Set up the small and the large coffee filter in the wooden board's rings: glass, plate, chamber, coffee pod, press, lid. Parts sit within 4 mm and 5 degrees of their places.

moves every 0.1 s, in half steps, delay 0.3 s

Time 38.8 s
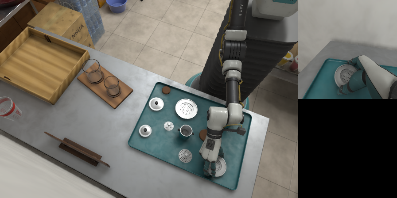C563 R572733285537586466442493419085t517503627i523601626m500605626r490540566l478539560e592683398

R485460517500508500500
R466442535500516500500
R449440553500522500500
R435442564500528500500
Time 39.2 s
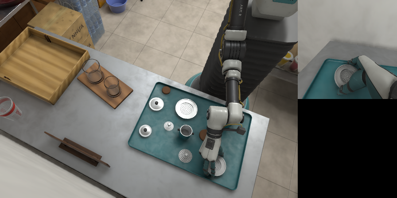C563 R570729287536586465439493421086t516502627i523601626m500605626r490540566l478539560e592685399

R430448569500532500500
R427454572502534500500
R425460574502534500500
R423464575500536500500
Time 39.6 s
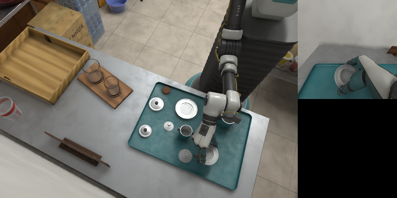C563 R556718300528586458424493435086t516502627i523601626m500605626r490540566l478539560e590692409

R425468574500536500500
R425470574500534500500
R423472575502534500500
R421474575502536500500
